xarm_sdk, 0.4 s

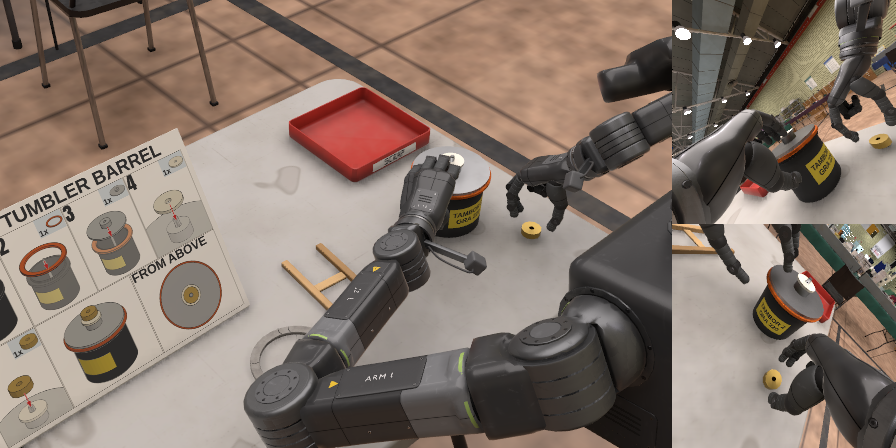R 416 -214 43, 0 1 -100, 98 18 0, 50, tips 15 14 124, 23 80 126, 6 80 126, -10 41 66, -22 40 59. L 497 -75 108, 38 -66 -64, -32 56 -77, 60, tips 15 -9 125, 21 -84 125, 4 -84 125, -13 -85 122, -27 -87 109. Base. Camera -256 828 1062, 56 -50 -66, -66 -75 1
right.set_servo_cartesian([415.8, -214.1, 42.5, 179.9, -0.3, 100.1])
right.set_gripper_position(446)
right.move_thumb(14.8, 14.2, 124.5)
right.move_index(23.3, 79.5, 125.8)
right.move_middle(6.0, 79.6, 125.5)
right.move_ring(-9.8, 40.6, 66.1)
right.move_little(-21.7, 39.5, 59.2)
left.set_servo_cartesian([496.9, -74.5, 108.1, -130.1, -0.3, -150.0])
left.set_gripper_position(532)
left.move_thumb(15.1, -9.2, 124.6)
left.move_index(20.8, -84.2, 125.2)
left.move_middle(4.0, -84.4, 125.5)
left.move_ring(-12.7, -85.1, 121.6)
left.move_little(-27.2, -87.2, 109.3)
base.move(0.0, 0.0, 0.0)

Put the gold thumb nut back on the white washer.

right.set_servo_cartesian([415.9, -214.2, 42.5, 179.9, -0.3, 100.1])
right.move_thumb(14.8, 14.3, 124.5)
right.move_middle(6.0, 79.9, 125.5)
right.move_ring(-9.8, 40.7, 65.5)
right.move_little(-21.6, 39.5, 59.3)
left.set_servo_cartesian([498.5, -76.6, 83.6, -130.2, 0.2, -150.1])
left.set_gripper_position(533)
left.move_index(20.7, -84.3, 125.2)
left.move_middle(4.0, -84.6, 125.5)
left.move_ring(-12.7, -85.0, 121.5)
left.move_little(-27.1, -87.4, 109.4)
base.move(0.1, -0.1, 0.0)
